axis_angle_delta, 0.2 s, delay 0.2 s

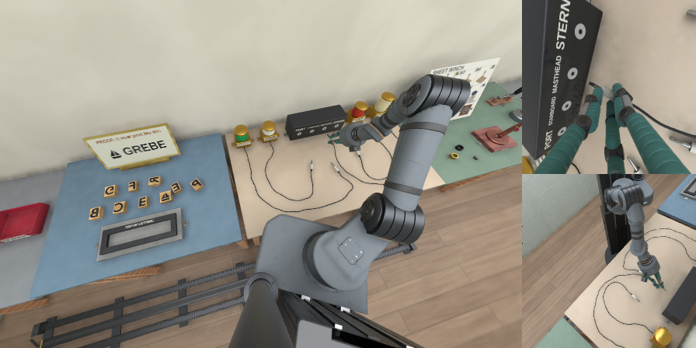R 661 -40 60, 46 26 -85, 4 -96 -27, 19. Base. Camera 3 185 795, 45 11 -89, 24 -97 0

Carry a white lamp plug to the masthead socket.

position: 0.5 0.3 0.1; rotation: 0.39 -0.58 -0.71 0.1; gripper: 0.0
base: 0.0 0.0 0.0
